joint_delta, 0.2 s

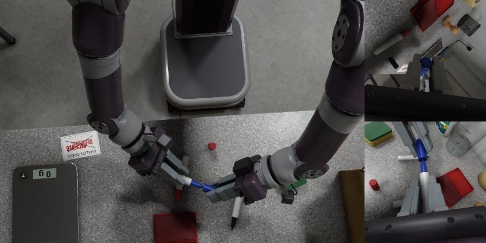R joints 15 24 84 44 97 46 4, 540 -150 145, 57 59 -58, 82 -39 41, 16. L joints -11 75 -3 81 96 46 154, 582 -72 141, 25 -77 -58, 62 -33 71, 19. Torso joints 872. Camera 547 -145 968, -15 1 -99, 7 100 0

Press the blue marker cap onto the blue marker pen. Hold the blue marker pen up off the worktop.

R500500500500500500500484 L479496506506528492486481
